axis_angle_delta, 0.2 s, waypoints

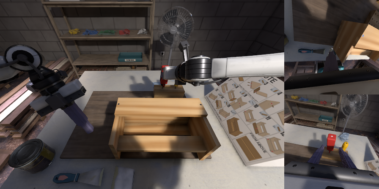R 624 -140 227, 81 5 -59, 5 -100 -1, 64. L 351 188 180, -24 -39 -89, 43 -86 26, 0. Base. Head 0 43. Camera 153 0 531, 73 0 -68, 0 -100 0

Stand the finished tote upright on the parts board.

right position: -2.0 -1.0 5.0; rotation: 0.09 0.61 0.79 5.7; gripper: 2.4
left position: -1.4 -3.2 -2.3; rotation: -0.50 0.77 0.41 11.1; gripper: 0.0
base: 0.0 0.0 0.0
head: 0.1 0.0
